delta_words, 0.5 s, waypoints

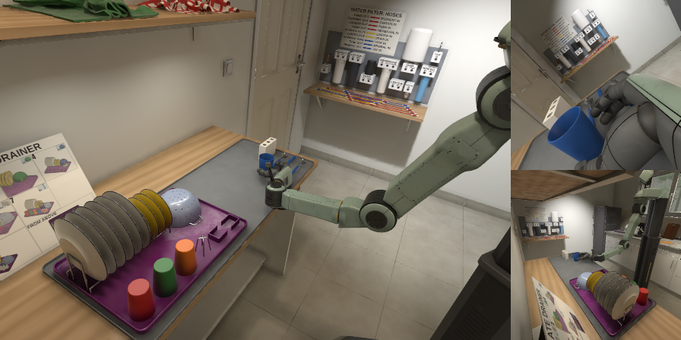R 118 681 1138, -48 28 83, 87 1 50, 70, tips 19 12 148, 31 101 150, 8 101 150, -14 49 80. Base. Camera 726, 5 52 85, 100 -9 0

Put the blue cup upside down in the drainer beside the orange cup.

R left 8 down 1 away 14 tipaway 0 open 1t500500500i500500500m500500500r500500500 B500500500
